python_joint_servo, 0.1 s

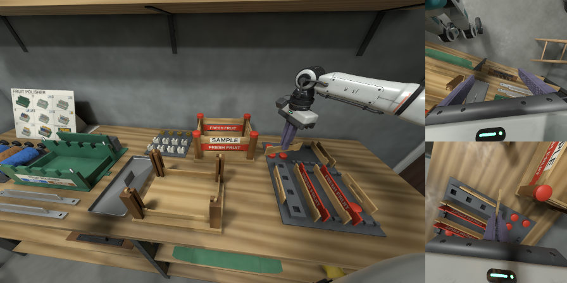R joints 110 66 -107 84 -83 92 -67, 478 -456 164, 0 -1 -100, 99 -12 0, 5. L joints 148 68 -125 104 114 -105 33, 381 381 297, 0 0 -100, 0 100 0, 128. Torso joints 342. Base. Camera 152 -29 526, 75 -27 -60, -34 -94 0
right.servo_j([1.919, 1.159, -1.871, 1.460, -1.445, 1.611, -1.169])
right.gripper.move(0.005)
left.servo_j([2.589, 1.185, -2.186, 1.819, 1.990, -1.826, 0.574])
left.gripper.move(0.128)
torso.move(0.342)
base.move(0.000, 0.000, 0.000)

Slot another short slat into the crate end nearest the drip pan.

right.servo_j([1.917, 1.085, -1.832, 1.518, -1.416, 1.629, -1.156])
right.gripper.move(0.000)
left.servo_j([2.588, 1.185, -2.186, 1.818, 1.990, -1.825, 0.573])
